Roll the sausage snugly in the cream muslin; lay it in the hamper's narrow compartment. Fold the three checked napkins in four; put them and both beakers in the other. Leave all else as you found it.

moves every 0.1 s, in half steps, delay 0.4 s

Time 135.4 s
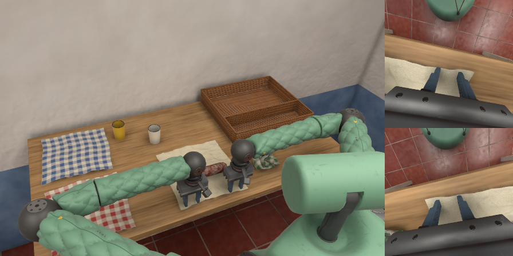C539 R555749466500600501409500459040e672691510 L510749446500600500409500459038e405686377

R498500496500500500493 L501502497500500500495
R497500497500500500490 L504502498500500500490
R496500495500500500490 L504502498
R496500495500500500490 L504502498500500500491
R496500495 L504502500
R495500498500500500490 L504502500500500500494
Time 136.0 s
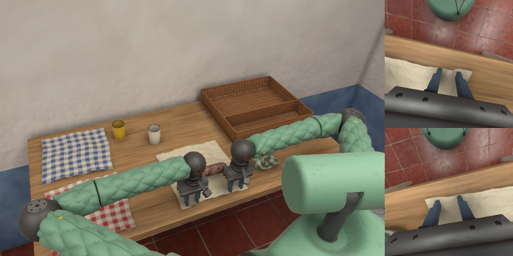C539 R555749466500600500409500459034e672691511 L510749446500600500409500459028e406686378

R495500498500500500490 L504502500
R496500495500500500490 L504502500500500500495
R496500495500500500492 L506502500
R496500495500500500495
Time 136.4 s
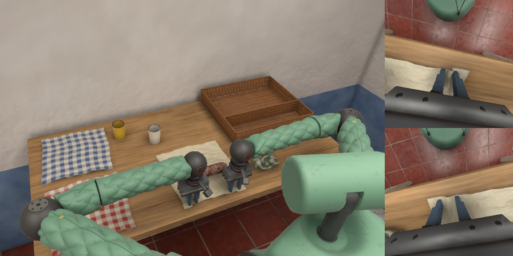C539 R554749465500600500409500459020e670691511 L511749447500600500409500459013e406686379

R497500497 L506502498
R496500495 L506502500
hold
hold
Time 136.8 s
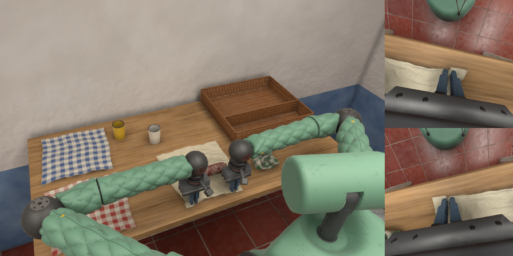C539 R553749465500600500409500459002e669691511 L512749447500600500409500459008e407686380

hold
hold
hold
R499488498 L499490498
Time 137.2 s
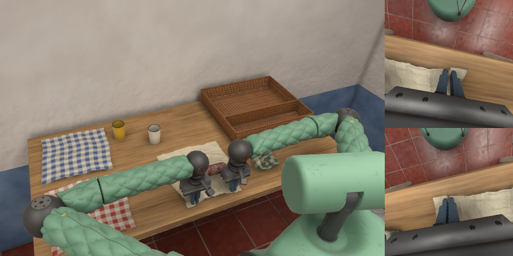C539 R552749465500600500409500459002e669691511 L513749447500600500409500459008e407686381

R498476501e499486503 L500478500
R497464503e494478502 L499464503
R496456506 L496454506
R494452511499500498500 L494452511499500498500
R493454514497500497500 L493456516497500497500
R489458520495500498500 L491458519495500498500
